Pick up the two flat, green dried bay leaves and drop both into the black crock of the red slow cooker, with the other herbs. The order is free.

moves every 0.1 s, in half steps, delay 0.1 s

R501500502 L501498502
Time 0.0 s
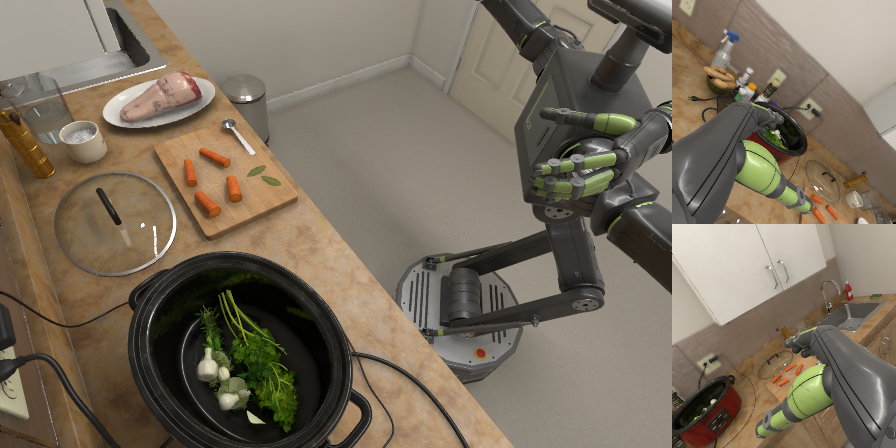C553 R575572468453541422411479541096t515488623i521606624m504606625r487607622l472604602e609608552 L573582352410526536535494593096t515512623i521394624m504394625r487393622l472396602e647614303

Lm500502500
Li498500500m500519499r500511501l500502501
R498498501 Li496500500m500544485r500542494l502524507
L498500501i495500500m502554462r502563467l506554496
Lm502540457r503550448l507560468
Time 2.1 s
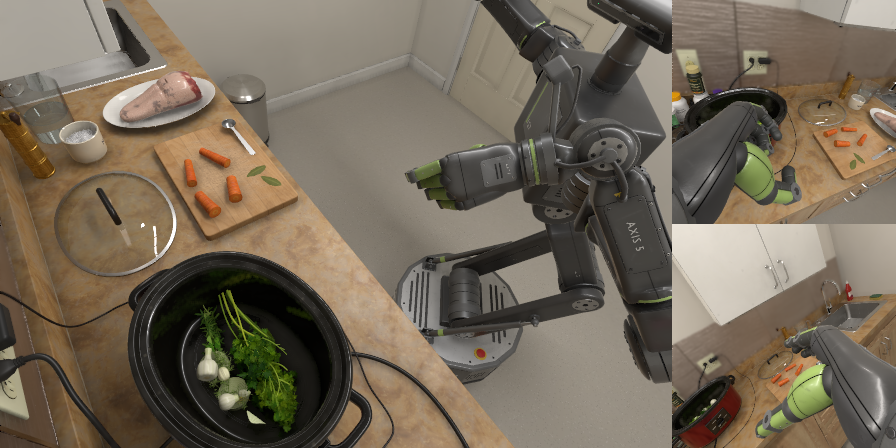C553 R575572468453541422411479541096t515488623i521606624m504606625r487607622l472604602e609608552 L537605359461572557588511547020t516479606i517430607m506457574r490460566l479461560e620623301

L434536540470548506500t501490498i501509497m500500498r500500498l501500498
L437536543471548509500t500503501i499495502m500500502r500500502l501500501
L442534543471548514500t500504501i499494502m500500502l500500501
L445532544472546516500
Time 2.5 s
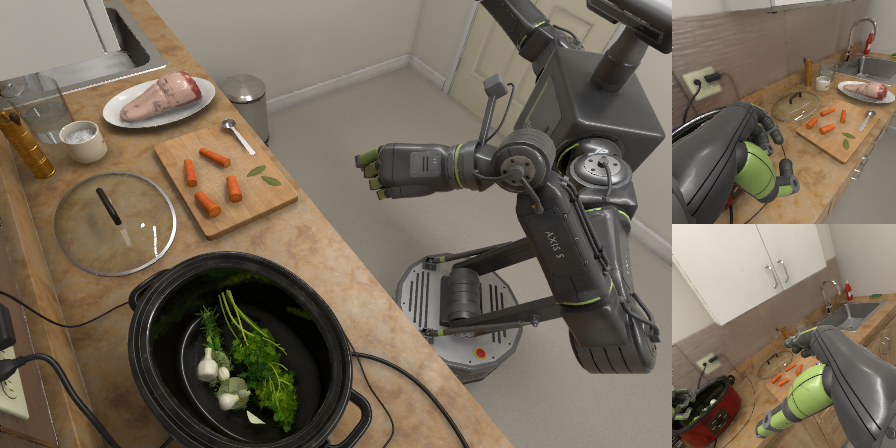C553 R575572468454541422411479541096t515488623i521606624m504606625r487607622l472604602e609608552 L522615368478583551597521508013t517473605i518434606m506457573r490460565l479461559e604627304

L448532547474546515500t500502501
L451534548476544516500
L451534548478544520500
L452532547479544522500
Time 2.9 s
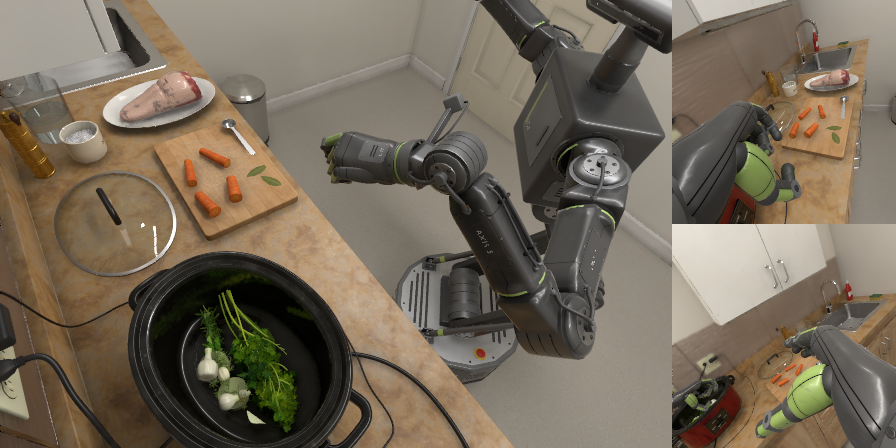C553 R575572468454541422411479541096t515488623i521606624m504606625r487607622l472604602e609608552 L511623377485590541591530470019t517477606i517429608m506457574r490460566l478461559e589633311

L455532549479542524500
L456534550482542525500
L456534550482540525500
L456536550483538526500e459514543
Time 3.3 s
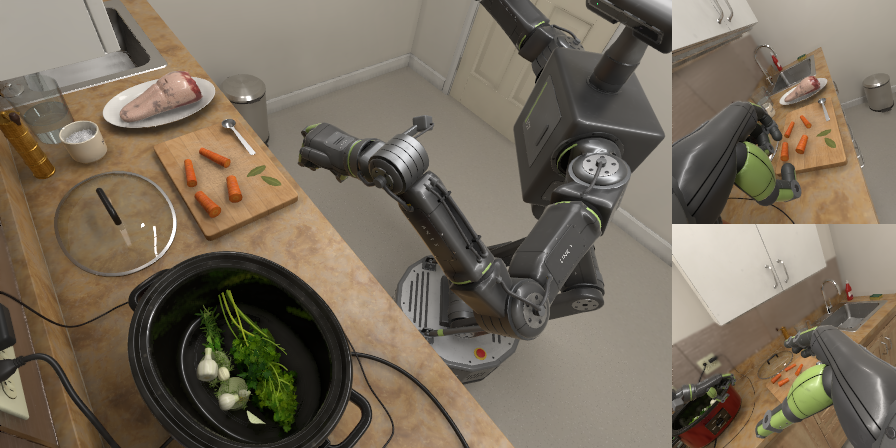C553 R575572468454541422411479541096t515488623i521606624m504606625r487607622l472604602e609608552 L500631388482592534570536438019t517477606i517429608m506457574r490460566l478461559e577638320

L458536550483538528500
L458536550484536530500
L460538551486536529500
L460536551486534529500
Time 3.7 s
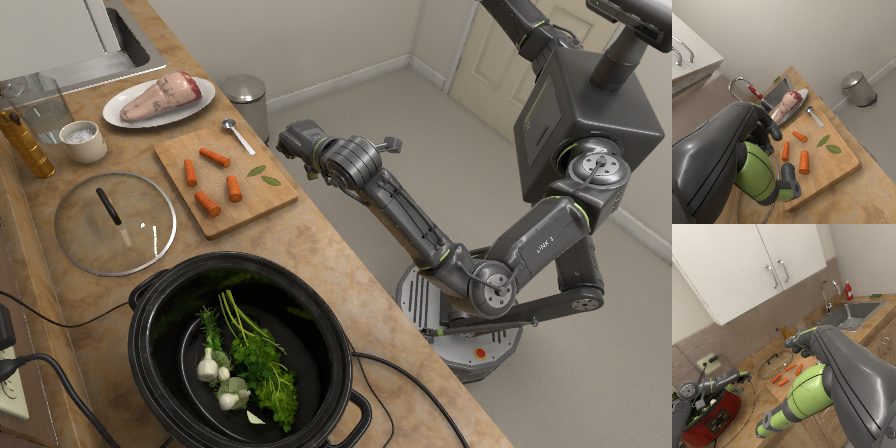C553 R575572468454541422411479541096t515488623i521606624m504606625r487607622l472604602e609608552 L490640399472591529541539417019t517477606i517429608m506457574r490460566l478461559e569641330

L461538548485532532500
L463538547486532534500
L464540549486530534500
L464540549485530536500
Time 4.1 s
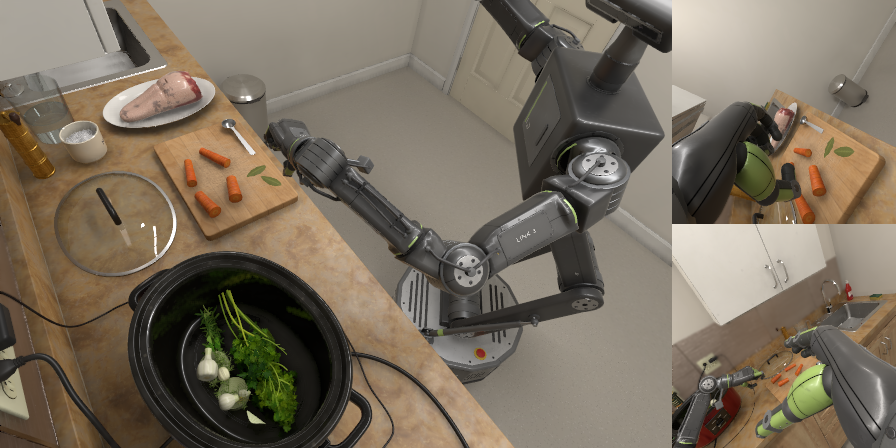C553 R575572468454541422411479541096t515488623i521606624m504606625r487607622l472604602e609608552 L480649410458586529510536407019t517477606i517429608m506457574r490460566l478461559e562645342

L466540548485528536500
L467538546485526536500
L468538543485524536500
L473534539484522535500
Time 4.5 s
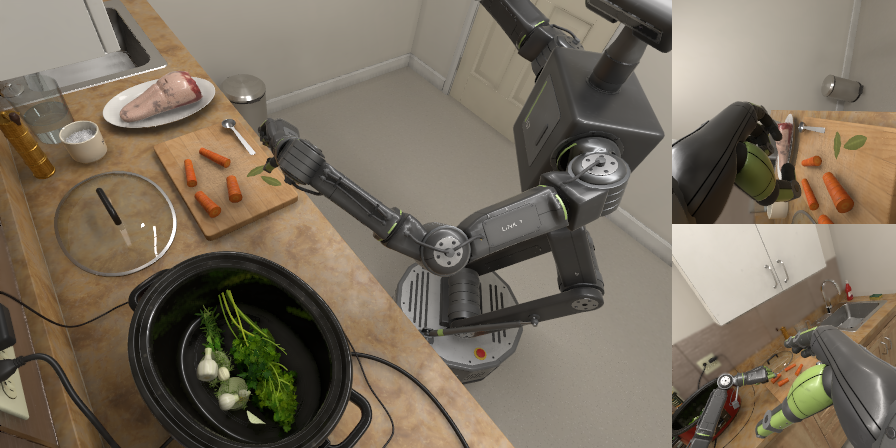C553 R575572468454541422411479541096t515488623i521606624m504606625r487607622l472604602e609608552 L472658420442576530481523405019t517477606i517429608m506457574r490460566l478461559e557648353

L479528534485520528500
L483520528487516522500
L489516520492510518500
L495510513495508513500
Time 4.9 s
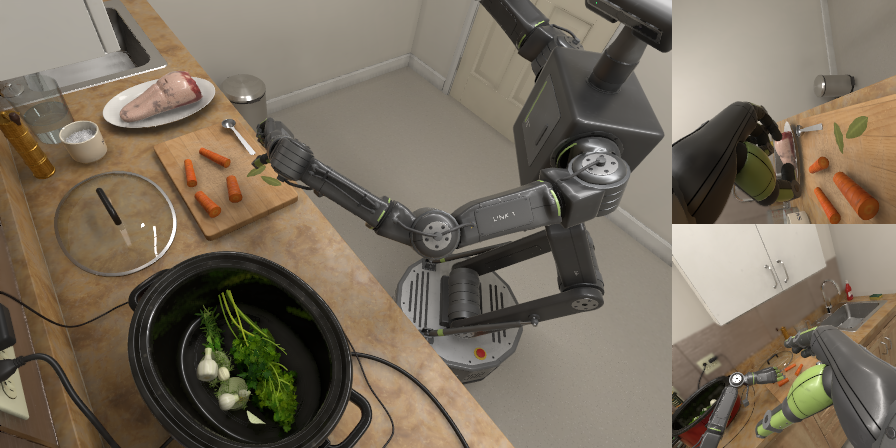C553 R575572469454541422411479541096t515488623i521606624m504606625r487607622l472604602e609608552 L466664428432566532464508407019t517477606i517429608m506457574r490460566l478461559e555649363

L498506505497504508500
hold
hold
hold
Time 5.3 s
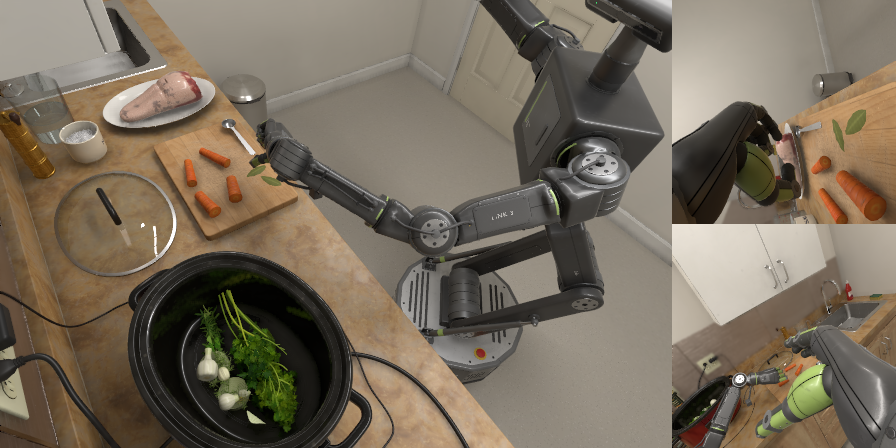C553 R575572468454541422411479541096t515488623i521606624m504606625r487607622l472604602e609608552 L466665429430564532462505408019t517477606i517429608m506457574r490460566l478461559e555649364

hold
hold
L506496498
hold
L504496498
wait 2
L507514501500502500500
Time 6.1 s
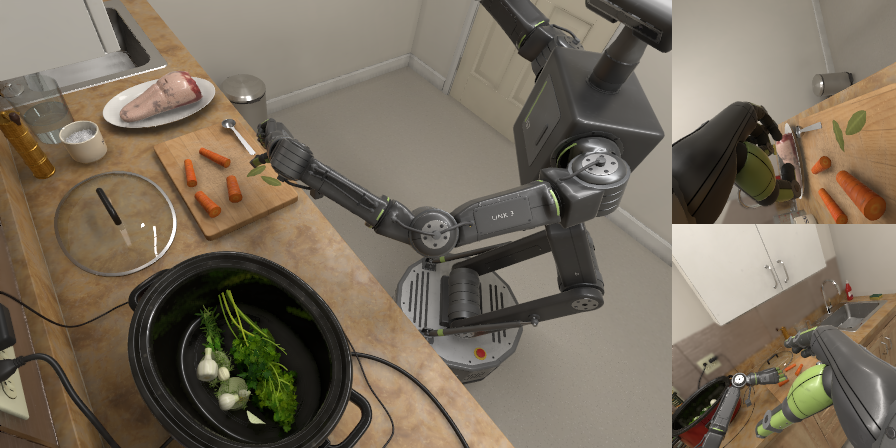C553 R575572468454541422411479541096t515488623i521606624m504606625r487607622l472604602e609608552 L466665429430564532462505408019t517477606i517429608m506457574r490460566l478461559e555649364

L510532504
L513550505500502500500
L516558507500504500500e511528495
L516556507
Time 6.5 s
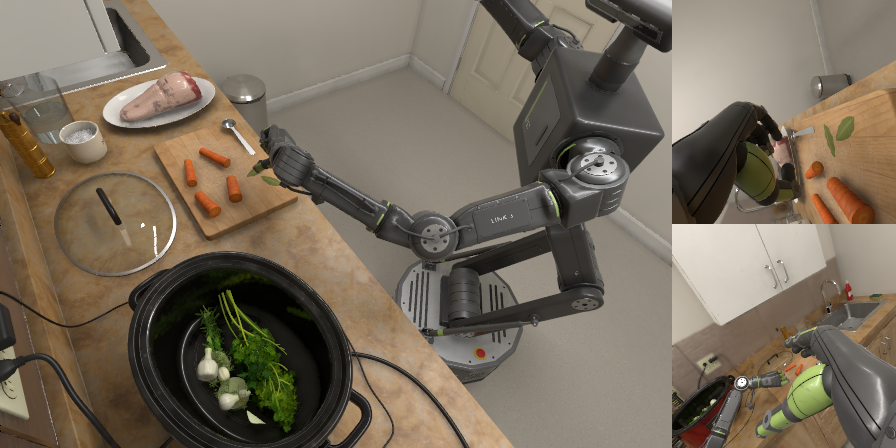C553 R575572469454541422411479541096t515488623i521606624m504606625r487607622l472604602e609608552 L467672430431564533461505408019t517477606i517429608m506457574r490460566l478461559e556653364

L514546503500502500500
L512534502
L509524501500502500500
L504512500
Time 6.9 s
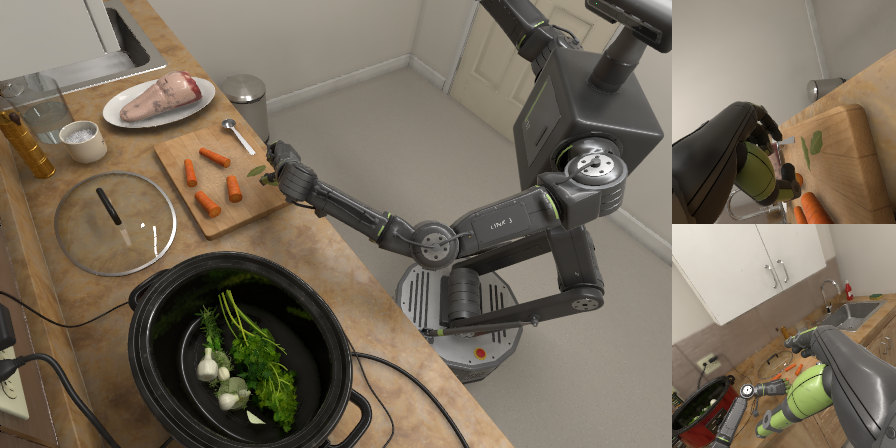C553 R575572468454541422411479541096t515488623i521606624m504606625r487607622l472604602e609608552 L470683431432564534459505409019t517477606i517429608m506457574r490460566l478461559e558658363

hold
L503496501
hold
L502498499
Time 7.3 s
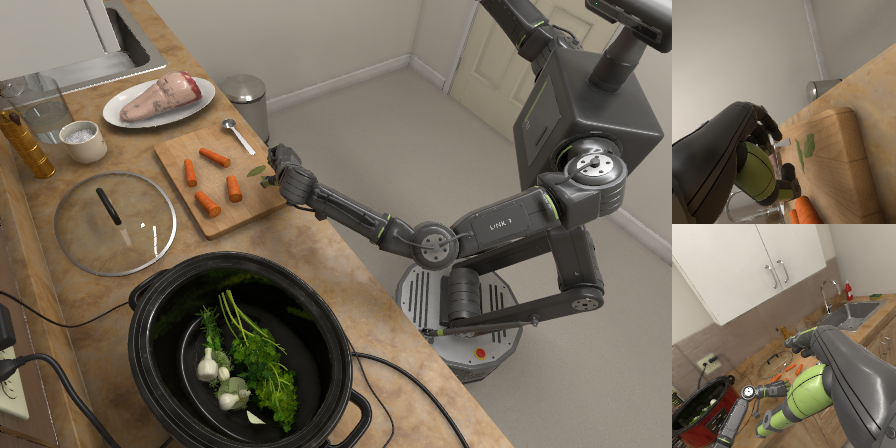C553 R575572468454541422411479541096t515488623i521606624m504606625r487607622l472604602e609608552 L471685432432565535459505409019t517477606i517429608m506457574r490460566l478461559e558659363

L502510499
L502520499
L503526501
L501524502
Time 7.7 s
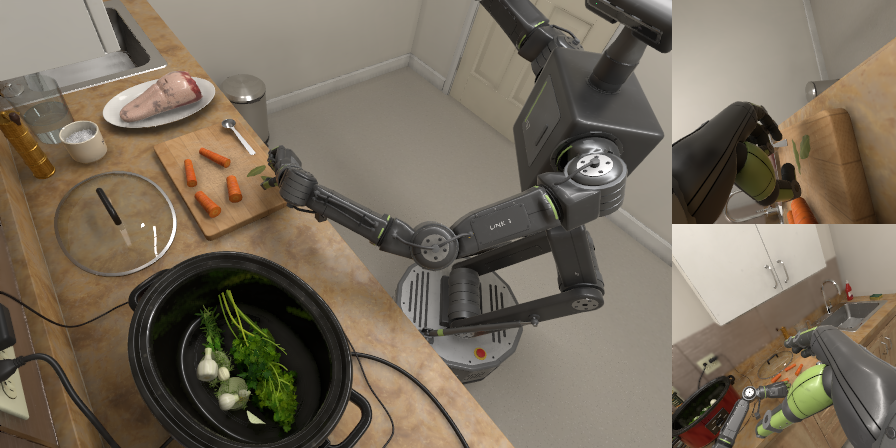C553 R575572468454541422411479541096t515488623i521606624m504606625r487607622l472604602e609608552 L471687432432565535459505409019t517477606i517429608m506457574r490460566l478461559e559660363

L502522499
L502518499
L502510499
hold
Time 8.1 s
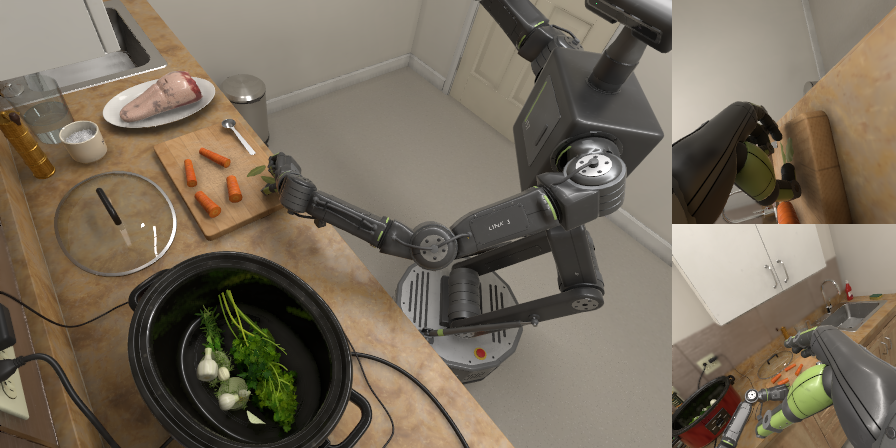C553 R575572469454541422411479541096t515488623i521606624m504606625r487607622l472604602e609608552 L470692432432565535459505409019t517477606i517429608m506457574r490460566l478461559e559662365

hold
Lt501495500i501505500
hold
Li500505500
Li500505500
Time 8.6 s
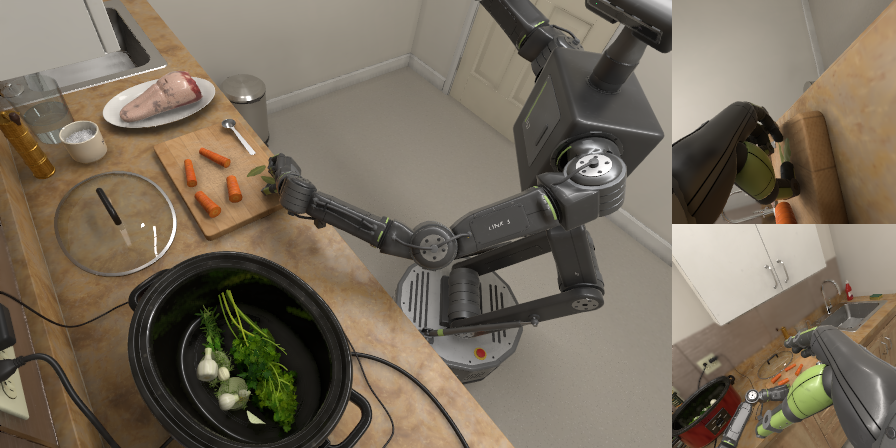C553 R575572468454541422411479541096t515488623i521606624m504606625r487607622l472604602e609608552 L470693432432565535459505409014t517474606i518433608m506457574r490460566l478461559e559662365

Li501505500
Lt501498500i501505500
Lt501497500i501505500
Lt501500500i500501500
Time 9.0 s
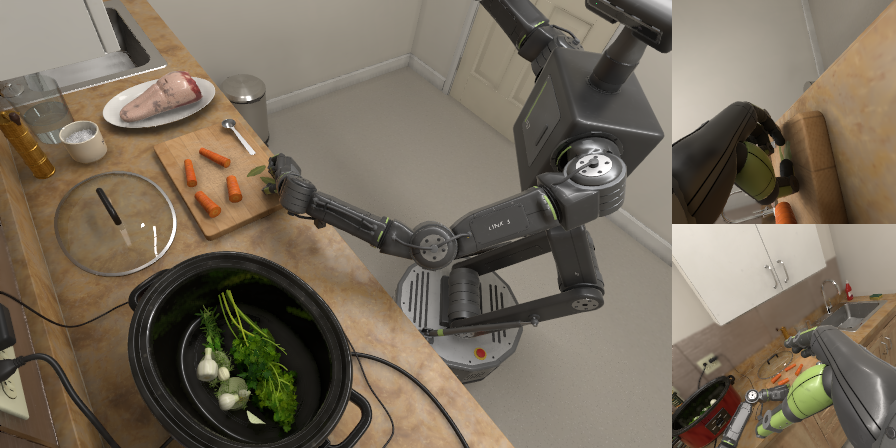C553 R575572468454541422411479541096t515488623i521606624m504606625r487607622l472604602e609608552 L470693432432565535459505409010t517472606i518438608m506457574r490460566l478461559e559662365

L502500499t501497499i500503498m500500498r500500498l501500499
Lm500500497r500500497l501500497
L502496499t501496499i501505498m500500497r500500497
L502490499m500500497r500500497l500500497
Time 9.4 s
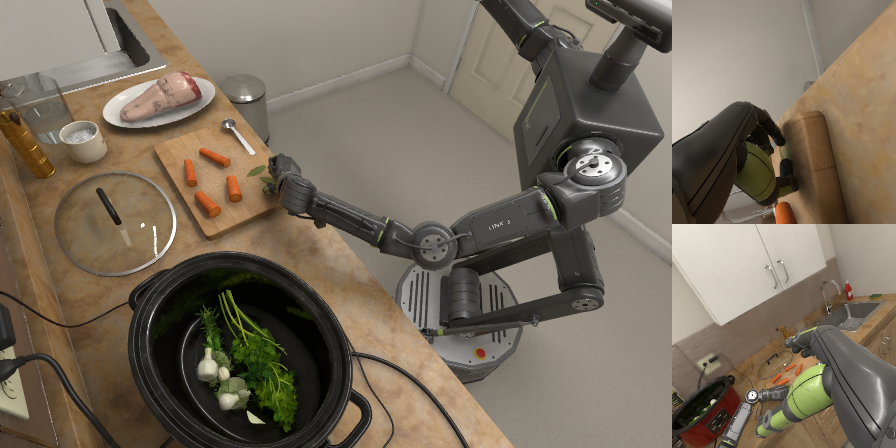C553 R575572468454541422411479541096t515488623i521606624m504606625r487607622l472604602e609608552 L470693432432565535459505409008t517471606i518438608m506457573r490460565l479461558e559662365

L502480499m500500497r500500497
L504468498t500498499i501504498m500500497r500500497l500499498
L504458498i500504498m500500497r500499498
L504446498m500500499
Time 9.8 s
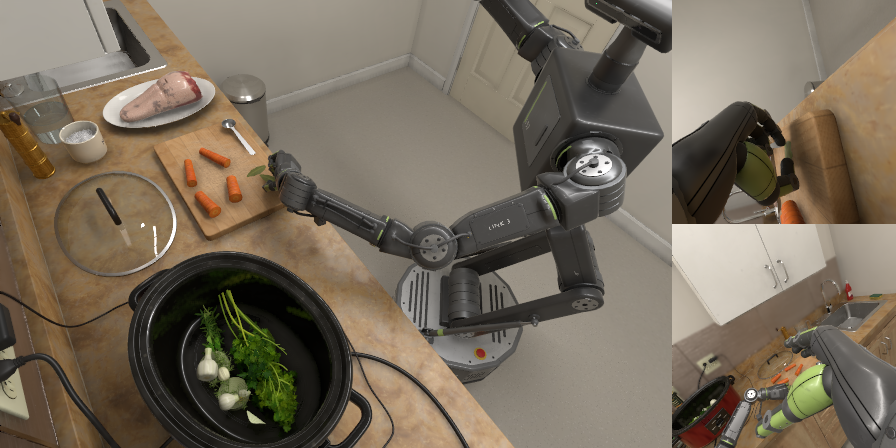C553 R575572469454541422411479541096t515488623i521606624m504606625r487607622l472604602e609608552 L470689432432565535459505409008t518471607i518438609m506457569r490460561l479460555e559661364

L502454499
L503476501
hold
L502498499
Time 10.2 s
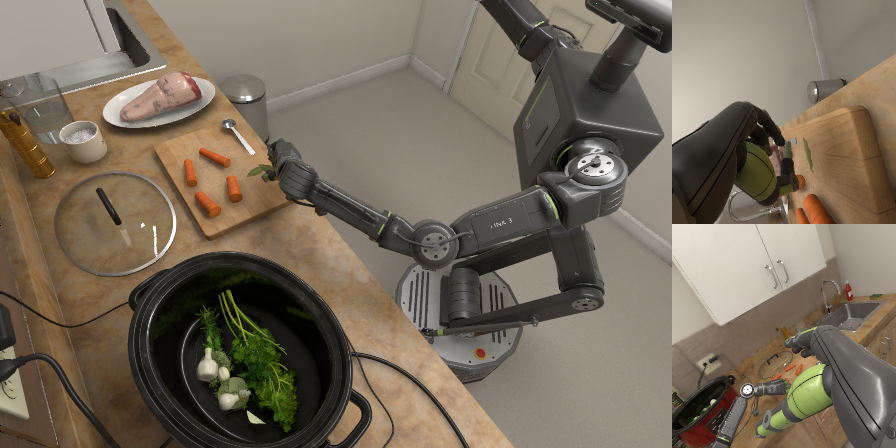C553 R575572468454541422411479541096t515488623i521606624m504606625r487607622l472604602e609608552 L470681432432565535459505409008t518470607i518438608m506457568r491459560l479460554e558658363

hold
L499490487500498500500
L492478469500496500500
L483464447499492498500
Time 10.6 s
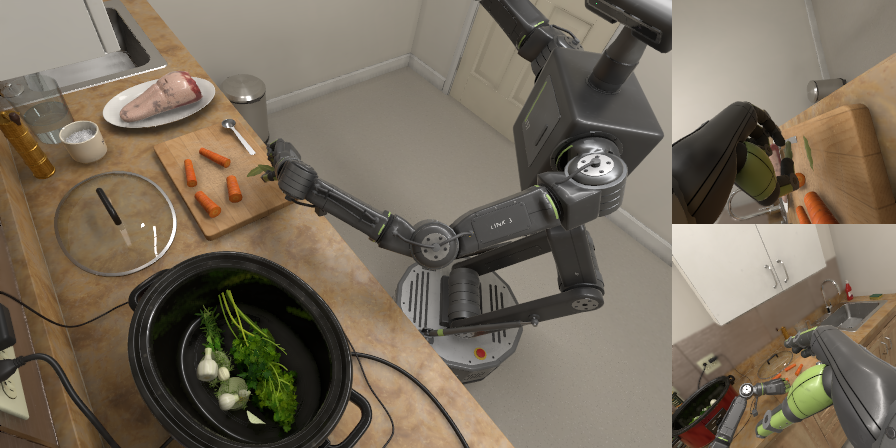C553 R575572469454541422411479541096t515488623i521606624m504606625r487607622l472604602e609608552 L470680430432565534460505409008t518470607i518438608m506457568r491459560l479460554e558658363

L476452425498490496500
L476442410498486494500e494454468
L476436399498484496500e496450463
L476434393498482496500
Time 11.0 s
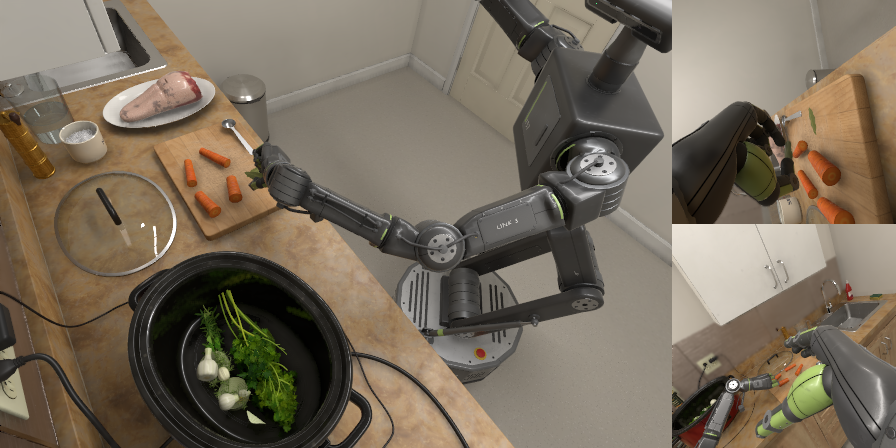C553 R575572468454541422411479541096t515488623i521606624m504606625r487607622l472604602e609608552 L464670413431567527468505405008t518470607i518438608m506457568r491459560l479460554e557651357

L480434392499480498500
L484436392499478498500
L489438392502476499500
L492440391502476499500
